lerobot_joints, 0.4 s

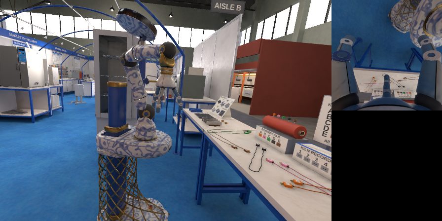R joints -23 -23 -52 106 -18 89 -116, 255 -224 1194, 0 0 -100, 0 100 0, 142, tips 0 -82 147, 71 41 147, -71 41 147. Torso joints 540. Base. Camera 483 -913 1325, -30 93 -20, 95 32 6
{"j1.pos": -23.3, "j2.pos": -23.2, "j3.pos": -52.5, "j4.pos": 106.2, "j5.pos": -18.2, "j6.pos": 88.5, "j7.pos": -116.3, "grip.pos": 100, "thumb_x.pos": 0.0, "thumb_y.pos": -81.8, "thumb_z.pos": 146.7, "index_x.pos": 70.7, "index_y.pos": 40.8, "index_z.pos": 146.7, "middle_x.pos": -70.7, "middle_y.pos": 40.8, "middle_z.pos": 146.7, "t1.pos": 540.4, "forward.pos": 0.0, "left.pos": 0.0, "turn_left.pos": 0.0}

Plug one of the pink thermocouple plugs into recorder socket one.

{"j1.pos": -23.3, "j2.pos": -23.2, "j3.pos": -52.5, "j4.pos": 106.2, "j5.pos": -18.2, "j6.pos": 88.5, "j7.pos": -116.3, "grip.pos": 100, "thumb_x.pos": 0.0, "thumb_y.pos": -81.8, "thumb_z.pos": 146.7, "index_x.pos": 70.7, "index_y.pos": 40.8, "index_z.pos": 146.7, "middle_x.pos": -70.7, "middle_y.pos": 40.8, "middle_z.pos": 146.7, "t1.pos": 540.4, "forward.pos": 10.4, "left.pos": 3.0, "turn_left.pos": 1.2}
